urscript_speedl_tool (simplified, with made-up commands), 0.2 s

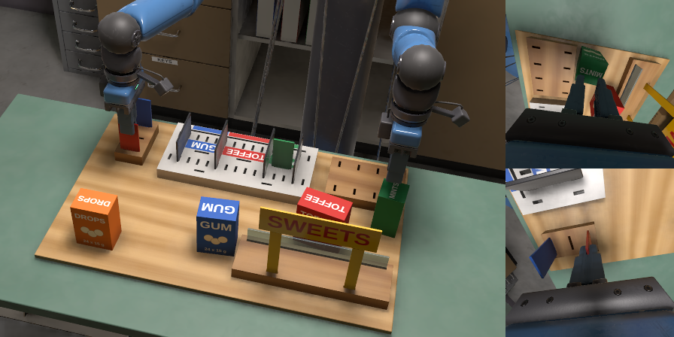R -205 977 1113, 0 100 0, -22 0 -98, 3. L 306 922 953, -1 100 -7, -22 -7 -97, 20. Base. Camera 1078, 3 70 72, 100 -5 0

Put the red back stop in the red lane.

right: speedl(in_tool([0.000, 0.001, -0.088, 0.00, 0.00, 0.00]), a=5)
right: rq_move(255)
left: speedl(in_tool([0.000, 0.000, 0.000, 0.00, 0.00, 0.00]), a=5)
left: rq_move(200)
set_base([0.000, 0.000, 0.00])
